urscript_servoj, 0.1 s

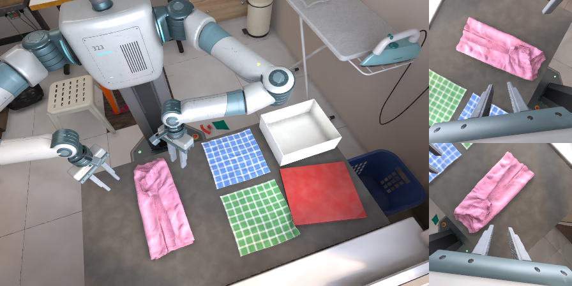R joints 89 48 -106 136 -110 72 -129, 447 -178 169, 11 13 -99, 65 -76 -2, 40. L joints 81 35 -97 135 68 -80 49, 437 90 168, 11 -14 -98, -79 -62 0, 40. Torso joints 720. Base. Camera 948 153 1048, -53 9 -85, 28 96 -7
servoj([1.5465, 0.8432, -1.8550, 2.3774, -1.9244, 1.2484, -2.2545]) # right
rq_move(176) # right
servoj([1.4156, 0.6185, -1.7006, 2.3498, 1.1899, -1.3899, 0.8590]) # left
rq_move(175) # left
set_torso([0.720])
set_base([0.000, 0.000, 0.0000])

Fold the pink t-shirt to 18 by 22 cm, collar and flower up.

servoj([1.5041, 0.8562, -1.8342, 2.3822, -1.9204, 1.2488, -2.0701]) # right
servoj([1.3937, 0.5859, -1.7243, 2.3780, 1.1485, -1.3962, 0.8447]) # left
